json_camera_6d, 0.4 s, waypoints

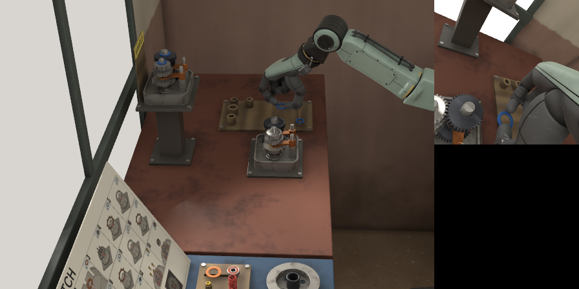R 169 -99 1889, 5 83 56, -81 -29 51, 11, tips 22 35 129, 24 75 131, 8 54 76, -13 51 68. Base. Camera 1079, -5 -83 -55
{"arm": {"position": [0.169, -0.099, 1.889], "rotation": [-0.587, 0.477, -0.654, -0.808, -0.292, 0.512], "gripper": 0.011, "thumb": [0.022, 0.035, 0.129], "index": [0.024, 0.075, 0.131], "middle": [0.008, 0.054, 0.076], "ring": [-0.013, 0.051, 0.068]}, "base": [0.000, 0.000, 0.000]}

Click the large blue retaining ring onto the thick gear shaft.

{"arm": {"position": [0.151, -0.096, 1.846], "rotation": [-0.585, 0.473, -0.659, -0.809, -0.286, 0.514], "gripper": 0.000, "thumb": [0.022, 0.040, 0.126], "index": [0.025, 0.068, 0.128], "middle": [0.008, 0.053, 0.077], "ring": [-0.013, 0.050, 0.068]}, "base": [0.000, 0.000, 0.000]}
